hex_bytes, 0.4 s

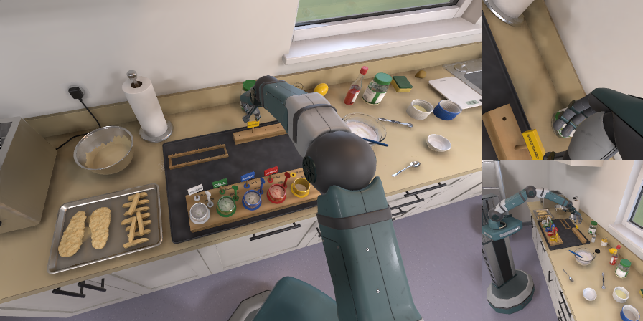R 46 604 641, 23 96 15, -54 0 84, 33, tips 15 23 124, 24 70 126, 6 71 125. Base. Head 40 55. Camera 738, 0 82 58, 100 0 0

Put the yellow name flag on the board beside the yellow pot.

8498058F9800800800A86800800800800800800800800800800800800800800
